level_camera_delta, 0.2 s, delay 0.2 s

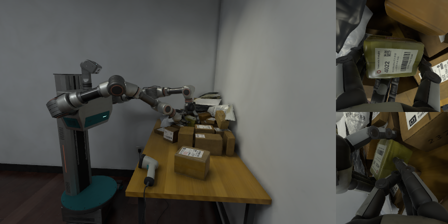R 146 334 1237, 70 49 51, -11 79 -61, 0, tips 0 25 136, 23 10 156, 0 33 156, -23 9 155. L 184 341 1263, 14 99 7, 77 -7 -63, 114, tips 0 70 145, 23 -60 147, 0 -62 147, -23 -63 147. Base. Camera 474, 1 21 98, 100 -2 0

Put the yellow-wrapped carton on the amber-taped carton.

R498497499500500500500t500507495i500498500m500486499r500500500 L497498499500500500485t500481505i500514501m500513502r500515502 B500500500
